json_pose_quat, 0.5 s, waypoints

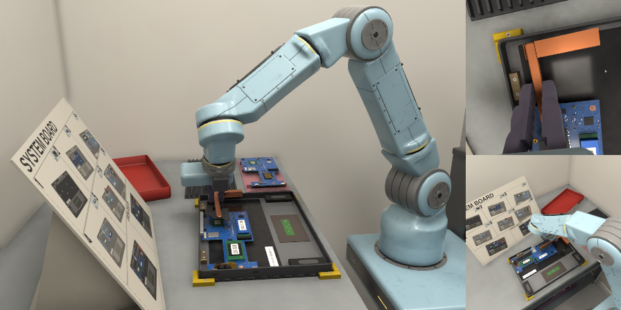R 533 36 902, 1 -43 -90, -100 -2 0, 9. Camera 575 886 1257, -8 -95 -29, -100 9 -2
{"arm": {"position": [0.533, 0.036, 0.902], "rotation": [0.152, 0.696, -0.684, 0.158], "gripper": 0.009}}

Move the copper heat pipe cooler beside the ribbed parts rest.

{"arm": {"position": [0.533, 0.037, 0.918], "rotation": [0.153, 0.696, -0.684, 0.157], "gripper": 0.000}}
